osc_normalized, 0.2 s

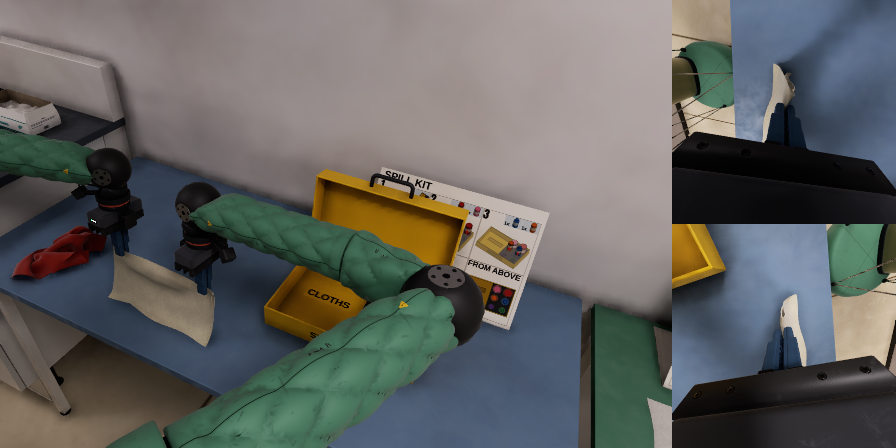R 630 1 899, -11 0 -99, -99 6 11, 2. L 643 243 900, -11 1 -99, 99 -6 -11, 2. Base. Camera 84 -507 1634, 74 29 -61, 40 -91 6

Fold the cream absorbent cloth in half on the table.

[0.176, -0.009, -0.118, -0.001, 0.087, 0.001, 0.99, 0.179, -0.010, -0.115, -0.001, 0.088, -0.003, 0.98, 0.000, 0.000, 0.000]
